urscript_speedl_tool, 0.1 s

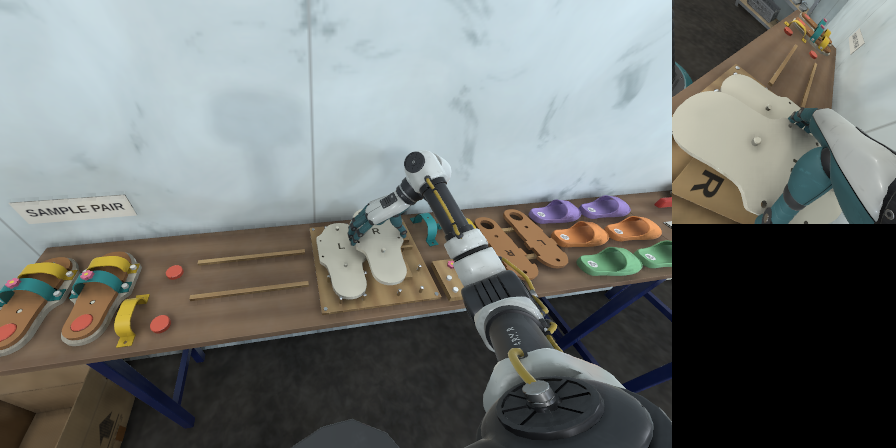R 130 546 517, 0 100 0, -99 0 -17, 96, tips 14 -23 117, 22 116 118, 4 116 120, -12 117 116, -28 107 101. Base. Head -30 40. Camera 614, 2 69 72, 100 -3 0

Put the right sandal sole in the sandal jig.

speedl(in_tool([-0.006, -0.151, 0.038, 0.00, 0.00, 0.00]), a=5)
rq_move(0)
set_thumb([0.000, 0.000, 0.000])
set_index([0.000, 0.000, 0.000])
set_middle([0.000, 0.000, 0.000])
set_ring([0.000, 0.000, 0.000])
set_little([0.000, 0.000, 0.000])
set_base([0.000, 0.000, 0.00])
set_head([0.00, 0.00])
